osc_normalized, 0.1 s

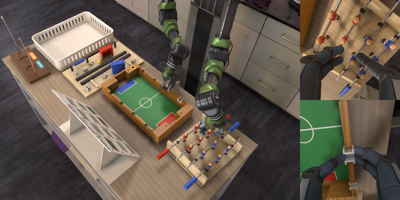R 424 159 952, 0 1 -100, -100 1 0, 13, tips 0 -16 145, 12 14 146, -12 14 146. L 537 524 1021, -1 -10 -99, -41 91 -9, 23, tips 0 21 145, 12 -20 147, -12 -20 147. Base. Camera 1176 781 2056, -43 -44 -78, -72 69 1

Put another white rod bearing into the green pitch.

[0.000, -0.002, -0.016, 0.000, 0.000, 0.000, 1.00, 0.000, 0.000, 0.000, 0.000, 0.000, 0.000, 0.000, 0.000, 0.000, 0.000, 0.000, 0.000, 0.000, 0.000, 0.000, 0.62, 0.000, 0.000, 0.000, 0.000, 0.000, 0.000, 0.000, 0.000, 0.000, 0.000, 0.000, 0.000]
